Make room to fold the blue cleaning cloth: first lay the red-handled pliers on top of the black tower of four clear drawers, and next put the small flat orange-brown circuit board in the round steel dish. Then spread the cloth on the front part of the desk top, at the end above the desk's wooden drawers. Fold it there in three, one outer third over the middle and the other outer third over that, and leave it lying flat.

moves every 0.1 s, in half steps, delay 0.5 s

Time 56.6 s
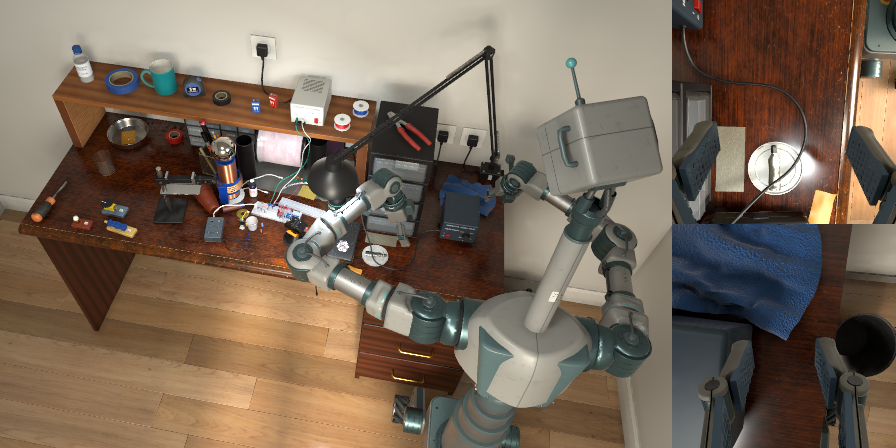C551 R645863573495592538600507496037e700814490 L564847524537593494484500401091e489812471

R499532503
R498532501
R498530501
R499516498
hold
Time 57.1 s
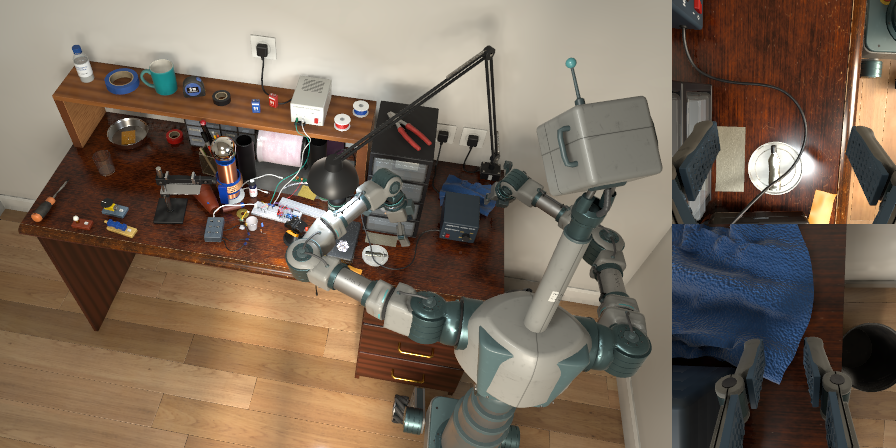C551 R646875579499590543599507487029e695820491 L564847524537593494484500401091e489812471

hold
hold
R501496497500500500470
hold
hold
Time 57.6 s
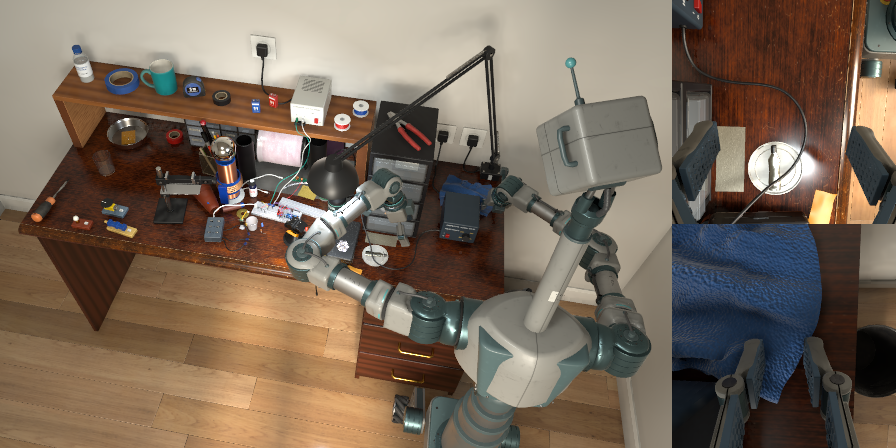C551 R646883580499590543599507488030e692824491 L564847524537593494484500401091e489812471

hold
hold
hold
hold
hold
R503498496500500500514
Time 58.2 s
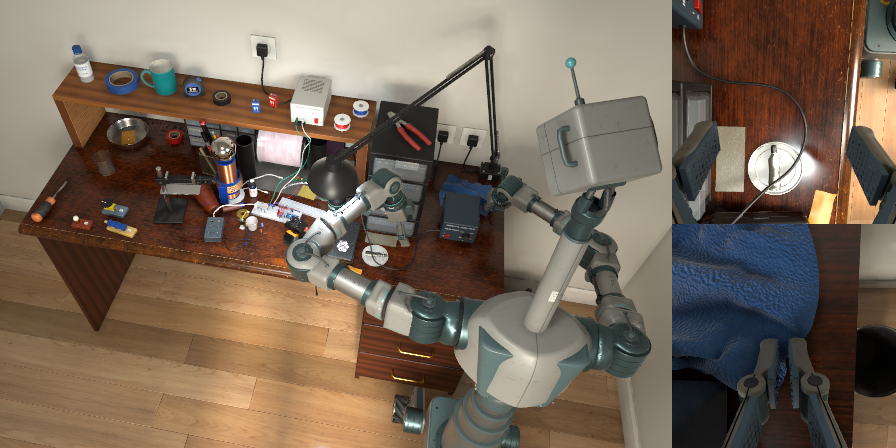C551 R646883580499590543599507488001e692824491 L564847524537593494484500401091e489812471

hold
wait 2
R499488498499496503510
R496474502498486505500
R495468503496480506509
R495474503495482504500
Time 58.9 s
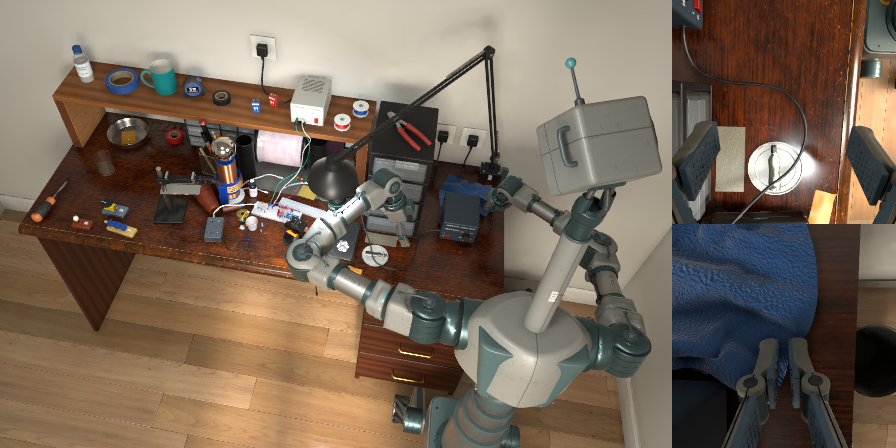C551 R646883580499590543599507488007e692825491 L564847524537593494484500401091e489812471

R496490502497488504500
R499508498
R500522496
R501526497
R501518497
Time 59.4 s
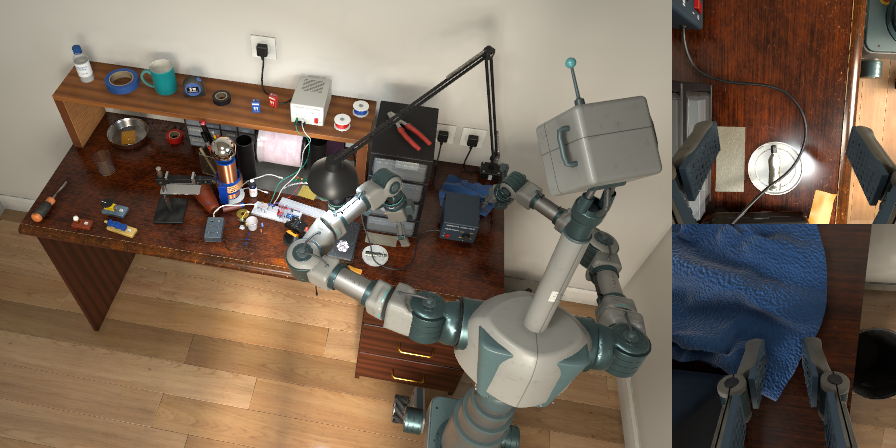C551 R645879581493591541599509496032e692823491 L564847524537593494484500401091e489812471

R502506495
hold
hold
R501502497500500500490
R501502497500500500490
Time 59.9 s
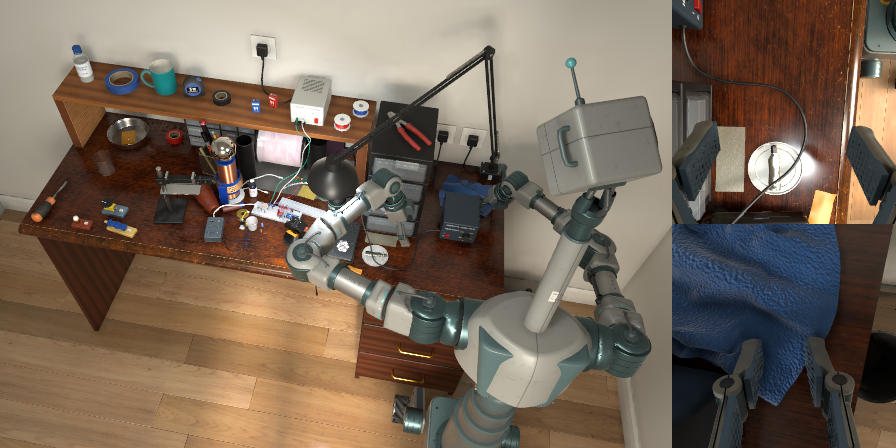C551 R644882582489592539599511501032e690825491 L564847524537593494484500401091e489812471

R501502497500500500490
R500502496498500501490
R501502497498500501490
R501502497500500500490
R500500496500500500488
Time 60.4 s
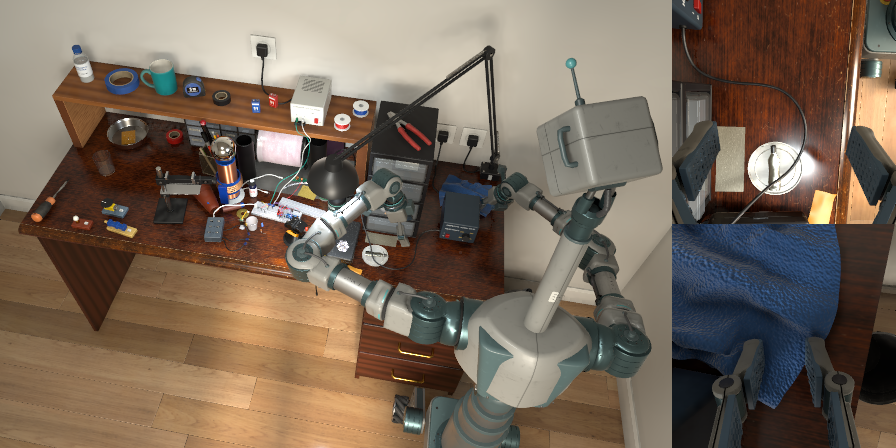C551 R644883582490591539599510501032e690826491 L564847524537593494484500401091e489812471

R500500496
hold
hold
hold
hold
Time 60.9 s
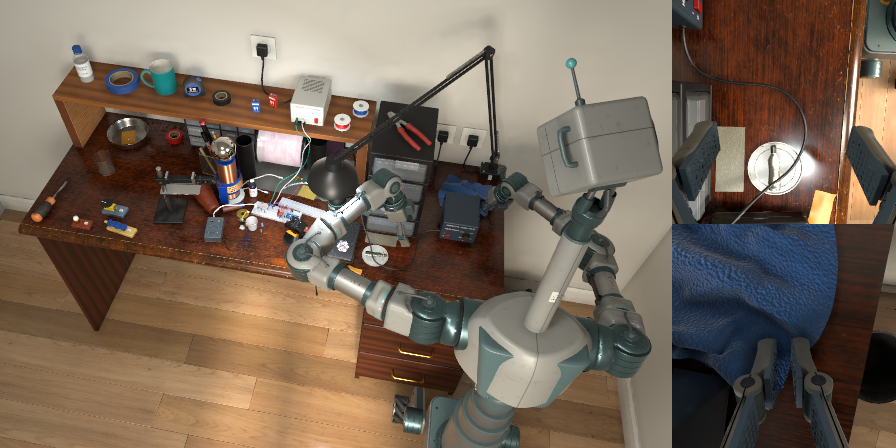C551 R645883582490592539599510501010e690826491 L564847524537593494484500401091e489812471

R500484500498502496512
R498474505496504491528
R495474513492504488500
R494484512490504489500
R497500504495502494500
R501516497
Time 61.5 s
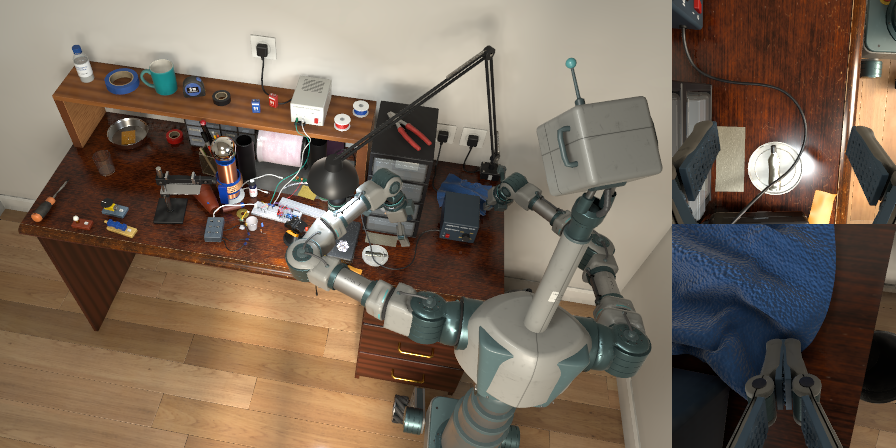C551 R644884581490592539599510501000e690826491 L564847524537593494484500401091e489812471

R504524494
R504520494500500500500
R504510494
hold
hold
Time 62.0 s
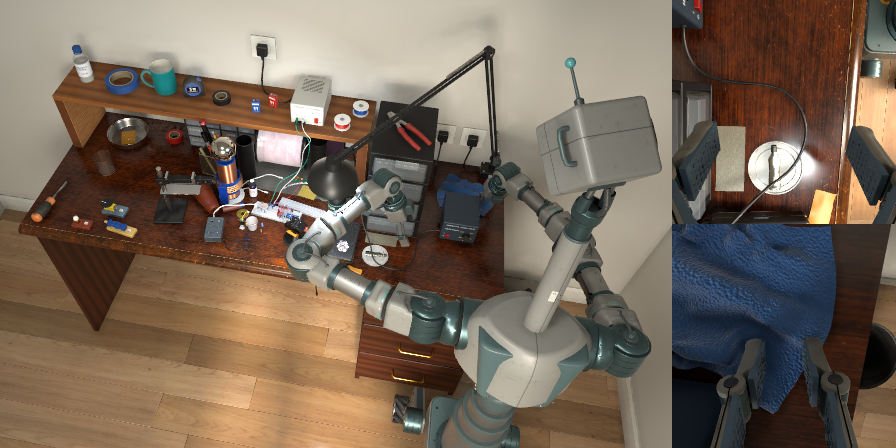C551 R643880585498594533600502498028e675821493 L564847524537593494484500401091e489812471

R501510493498500501490
R501510493499500503490
R499510494501500502490
R499510494501500502490
R499510494499500503491
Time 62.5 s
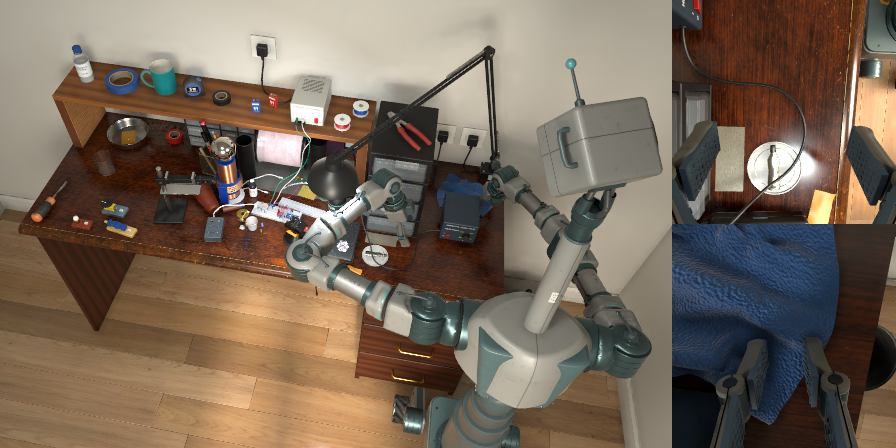C551 R643883585500594533600501498028e672822492 L564847524537593494484500401091e490812471

R500510496499500503495
R500510496499500503495
R499510494
hold
hold
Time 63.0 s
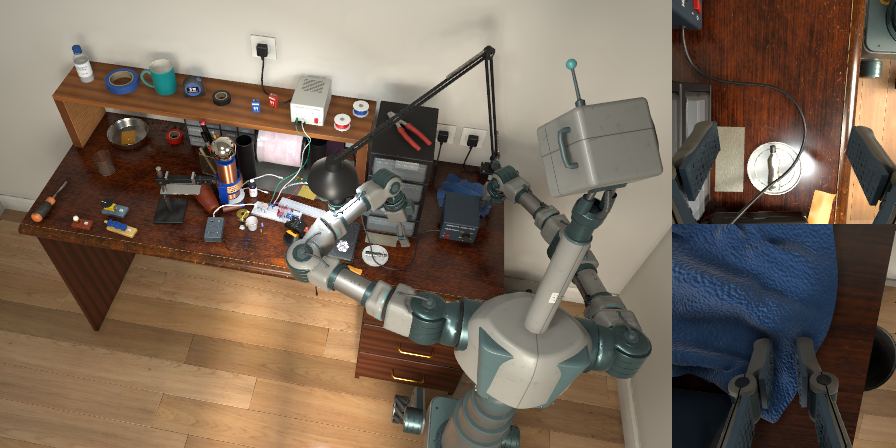C551 R643883585500594533600501498010e672822492 L564847524537593494484500401091e490812471

hold
hold
hold
hold
hold
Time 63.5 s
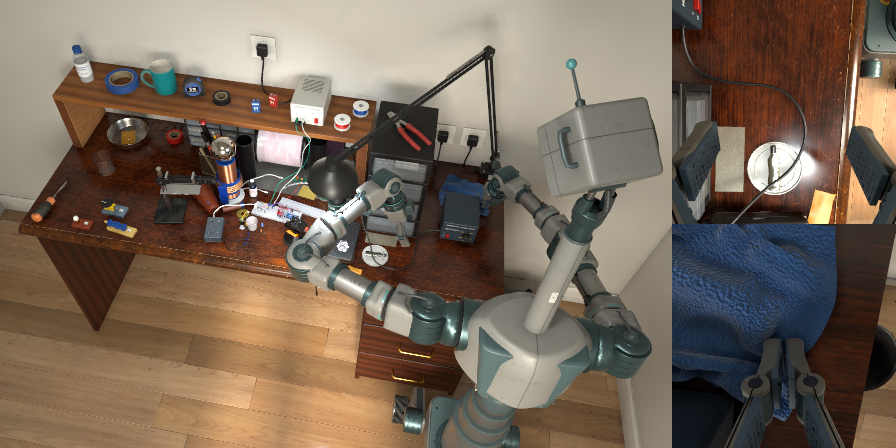C551 R643884585499594533600501498002e672822492 L564847524537593494484500401091e490812471

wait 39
L501498502
hold
hold
hold
R499486489
R500464487501500502500
R507442486e542474504
R505432482504500503500e539468503
R505430482e529470502
R505432482503500501500e521472503 L503498496
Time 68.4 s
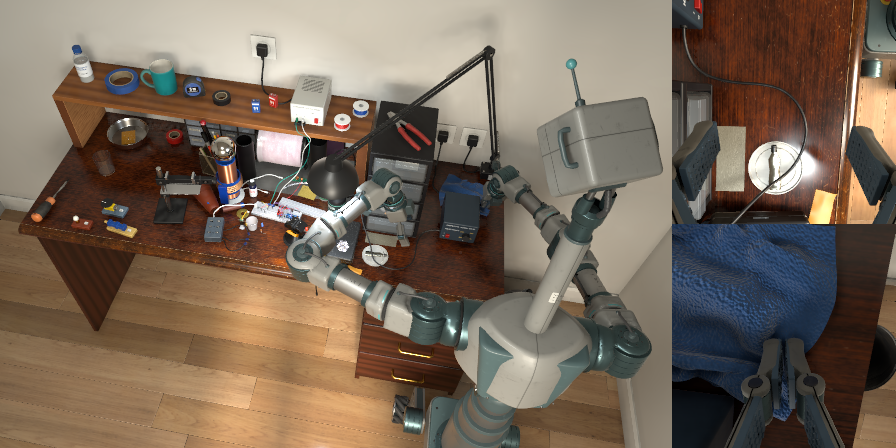C551 R643884585499594533600501498002e672822492 L564847524537593494484500401091e490812471

R503434483e519472498
R503430483501498502500e513470500
R504422480498492501500e509464500
R504414476497486499500
R503410474496484497500
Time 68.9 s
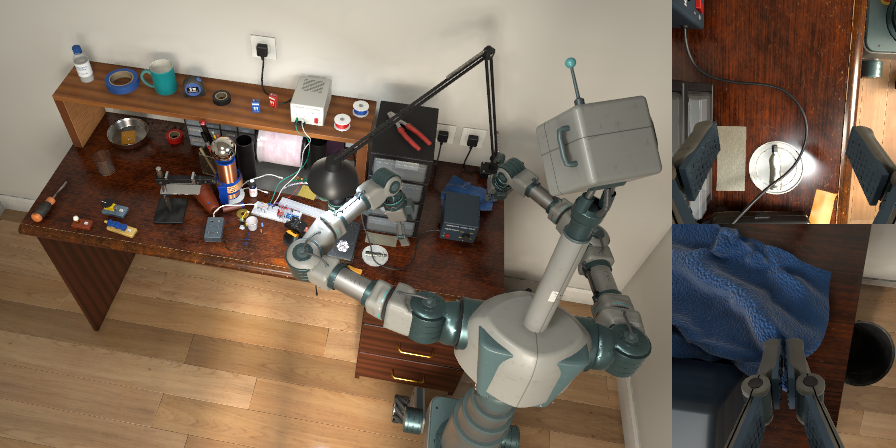C551 R644870582498594535600503498002e685816493 L564847524537593494484500401091e489812471

R502406472496484495500
R501408469496484495500
R498416463495484498500
R494434454495478498500
R490452447494470496500e511476495
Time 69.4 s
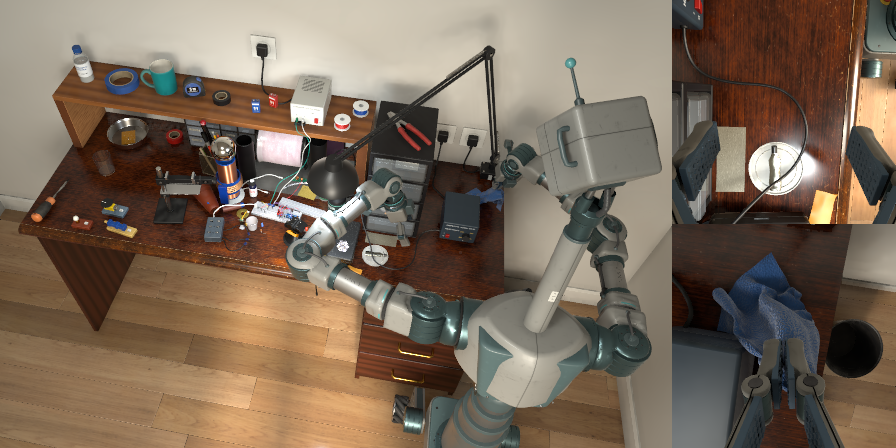C551 R644850577496594535600503504002e692807492 L564847524537593494484500401091e490813471

R487470440491462495500e517484494 Le504496503
R484482433491458495500
R479490428492456497500
R476500425492456497500
R472502427492456497500
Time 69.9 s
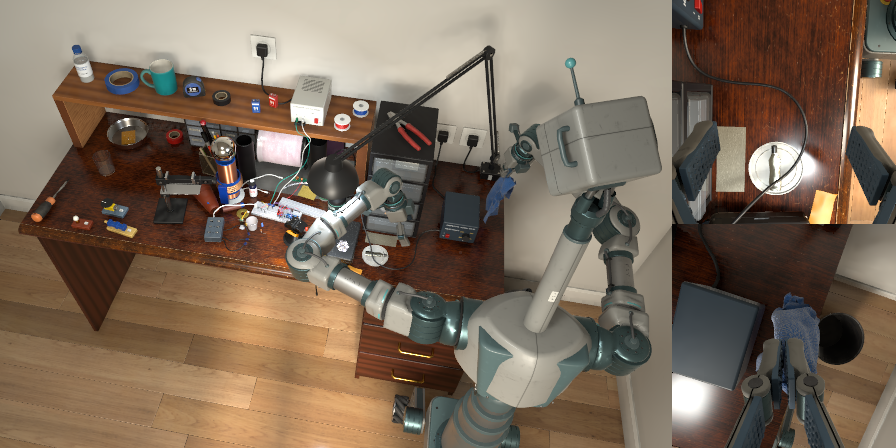C551 R643827569494595530598500520002e695796491 L564847524537593494484500401091e490813471

R468506429494454496500
R463508431495454498500e500508500
R459510433497456499500
R456512435498456501500
R454514436498454501500
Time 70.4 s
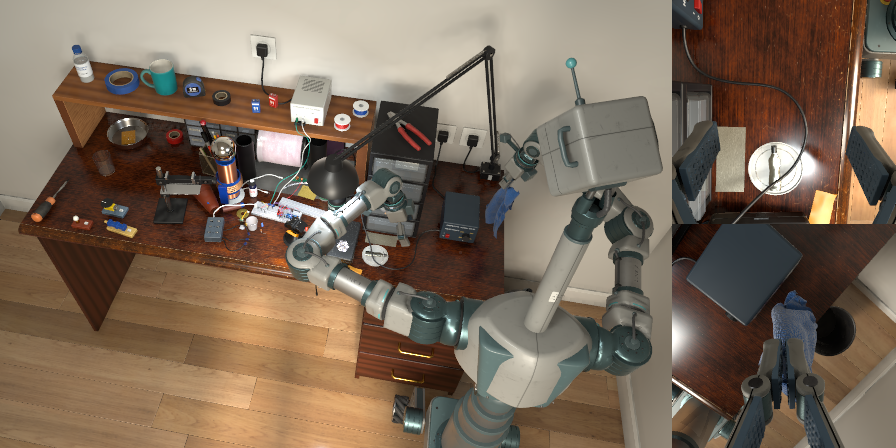C551 R638823551487597521583499556002e702794489 L564847524537593494484500401091e489812471

R455512437498454501500
R456512439500456500500
R462508447500464500500
R472506460498472501500
R487502477498484501500
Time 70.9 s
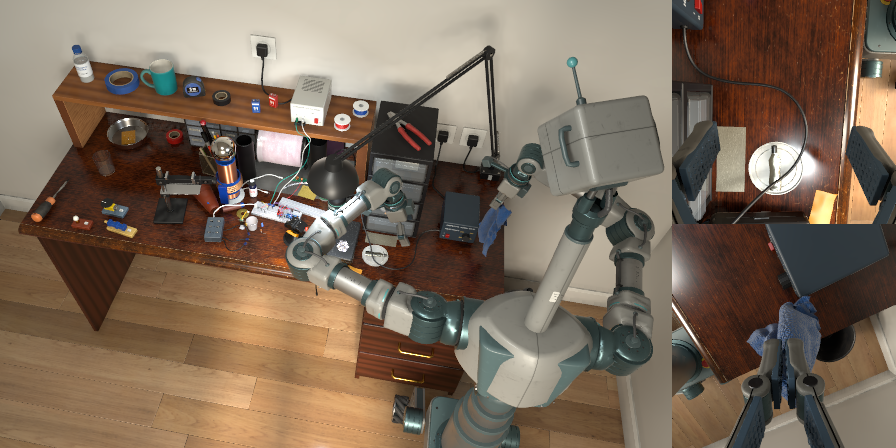C551 R629825534483598512556499583002e703797489 L564847524537593494484500401091e489811470

R498498490
hold
hold
hold
hold
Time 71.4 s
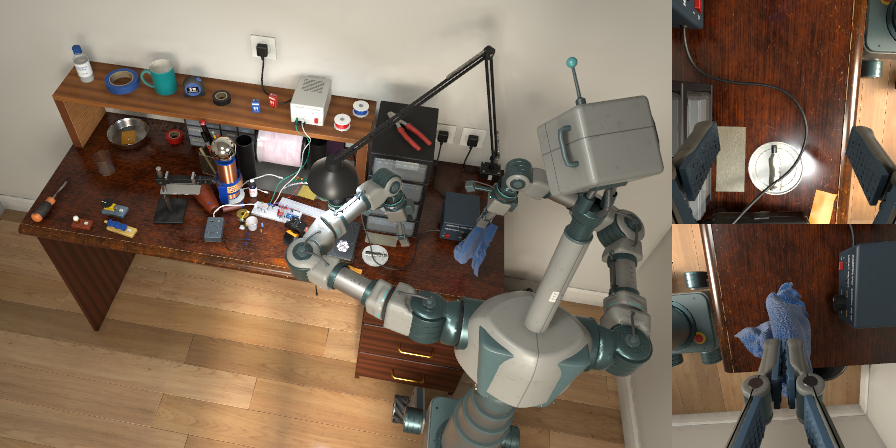C551 R616828519480598504518500598002e699800491 L564847524537593494484500401091e489811471

hold
hold
L500496496
hold
hold
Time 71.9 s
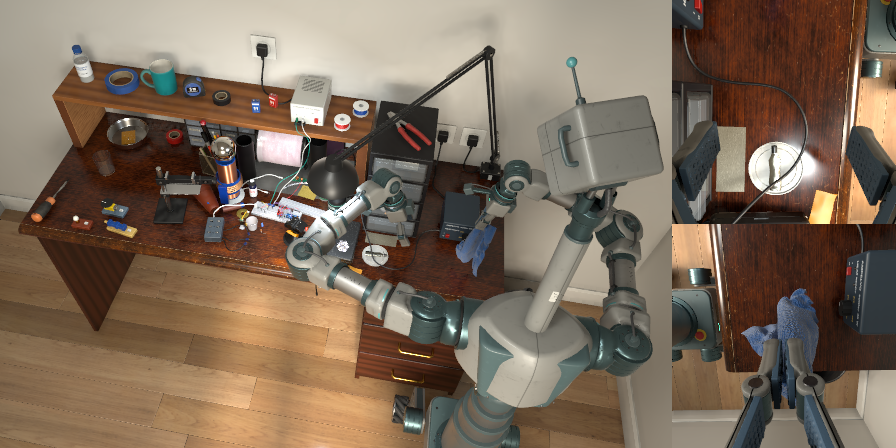C551 R616828518480598503516500599002e698801491 L564847524537593494484500401091e489811471

hold
hold
hold
hold
hold
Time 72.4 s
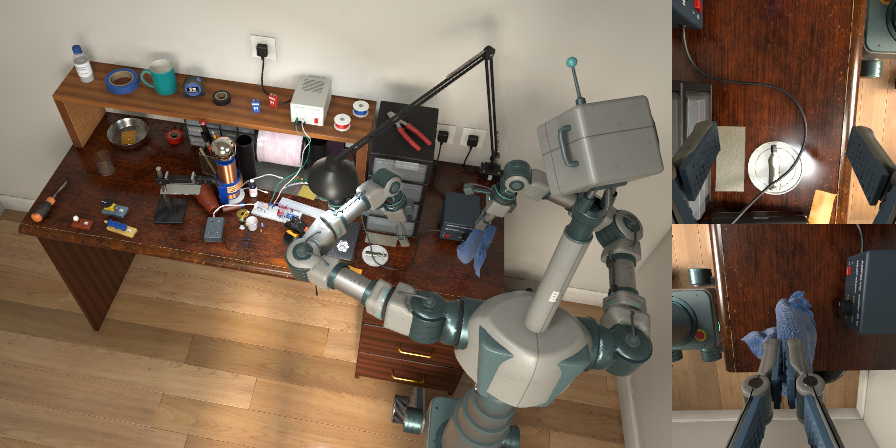C551 R616828518480598503516500599002e698801491 L564847524537593494484500401091e489811470

hold
hold
hold
R499498503500520500500
R498498505497540499500
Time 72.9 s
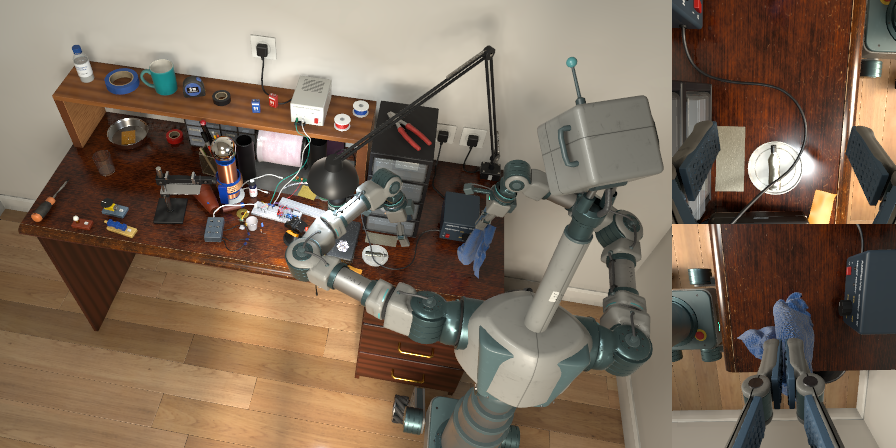C551 R616828518480598503516500599002e698801491 L564847524537593494484500401091e489811470

R497496508497548499500e492488502
R497496508497548499500
R497496508497548499500 L504496498
R496494506497548499500
R498496505497548499500
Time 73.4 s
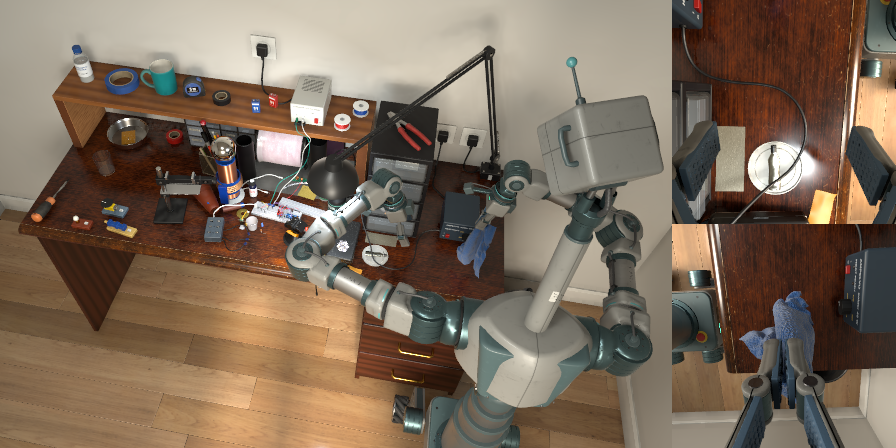C551 R616829518480598504522500598002e698800491 L564847524537593494484500401091e489811470

R499498507497548499500
R497498508497546499500e485488501
R496498506497546499500
R496496506497548499500 L501496497
R498496505497548499500
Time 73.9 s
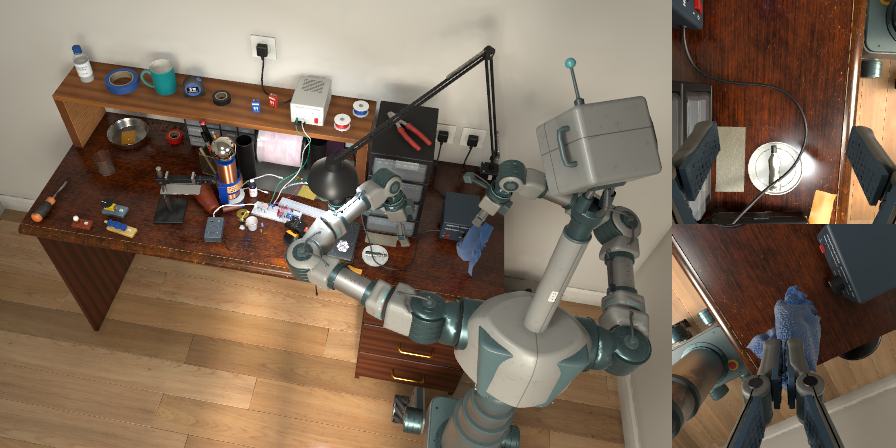C551 R614828521484598509559502580002e695797491 L564847524537593494484500401091e489812471

R499496507497548499500
R497496508497546499500
R496496506497546499500
R498496505497548499500
R498496505498548501500e476488500
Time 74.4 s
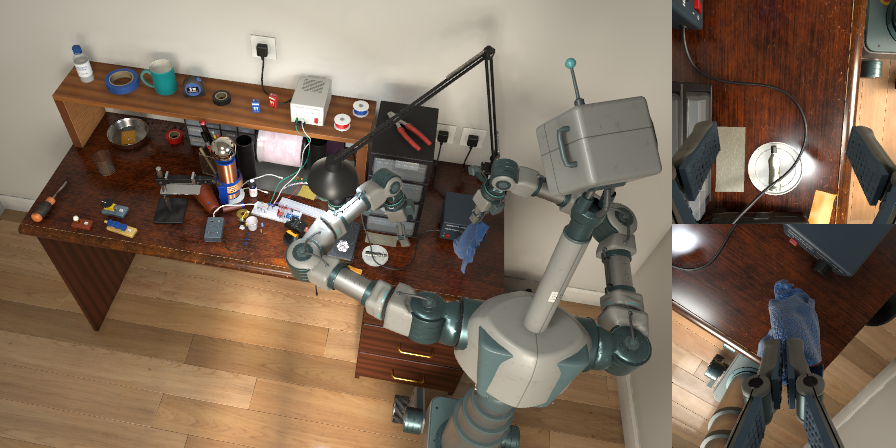C551 R613828523491599512591503542002e691794491 L564847524537593494484500401091e489812471

R498498505498548501500
R498498505497548499500
R499498507496546500500
R497496508497546499500
R496496506497544499500
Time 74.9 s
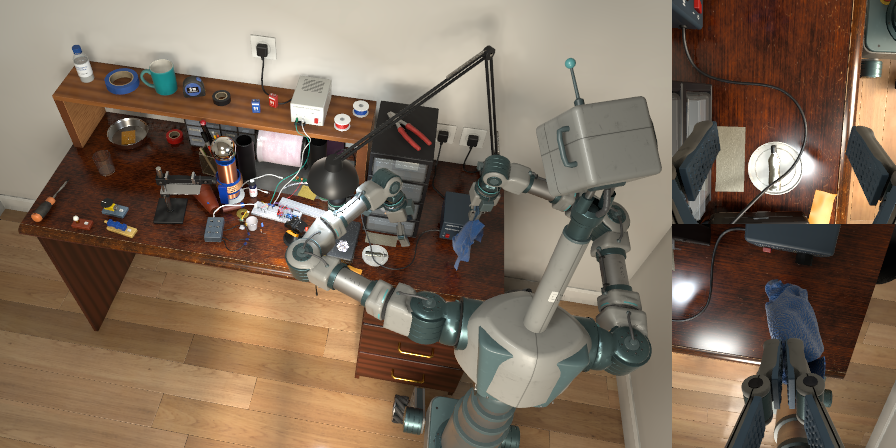C551 R612828526497599512600502502002e686792492 L564847524537593494484500401091e489812471

R498496501500528500500
R501496497
R504498498500500500500
hold
hold
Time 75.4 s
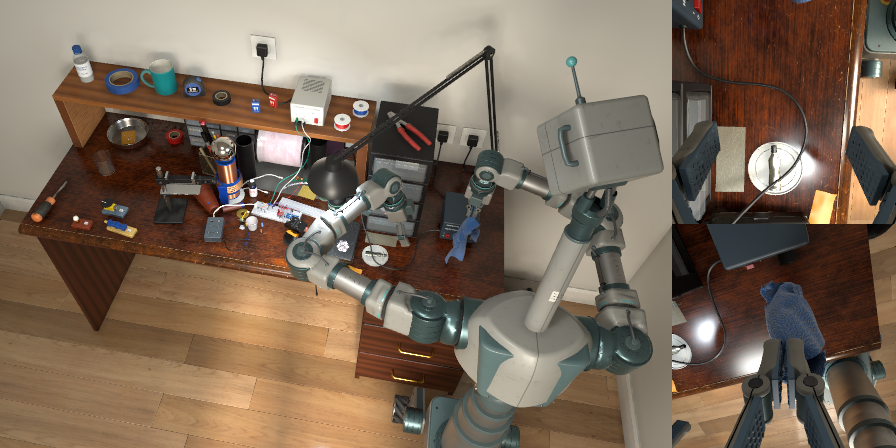C551 R611828528503600509591501458002e680790491 L564847524537593494484500401091e489811470

hold
R503496496
hold
hold
hold
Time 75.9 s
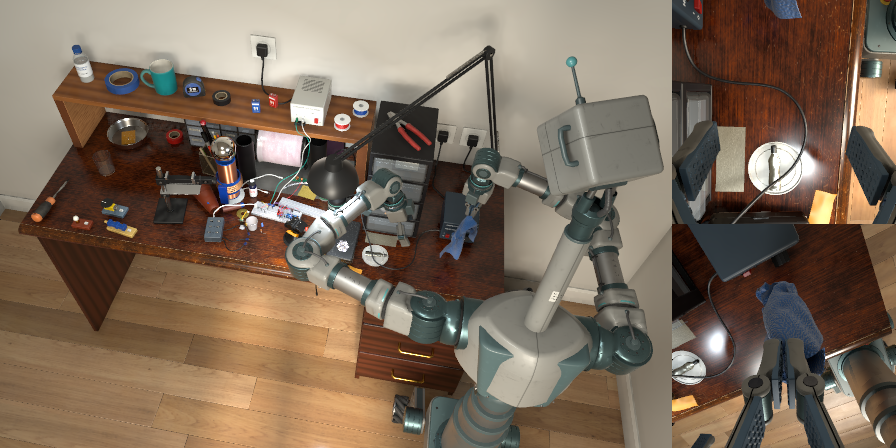C551 R611828529505600507582500443002e679790492 L564847524537593494484500401091e489811470

hold
hold
hold
hold
hold
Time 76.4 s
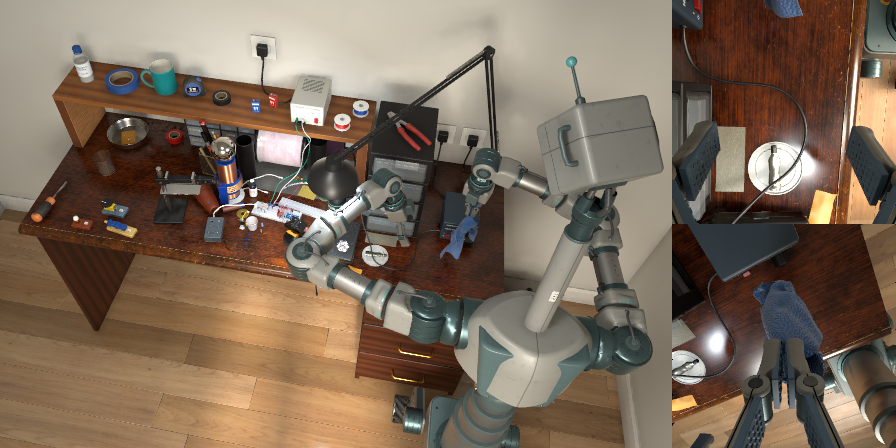C551 R611828529505600507583500444002e679790491 L564847524537593494484500401091e489811470

hold
hold
hold
hold
hold
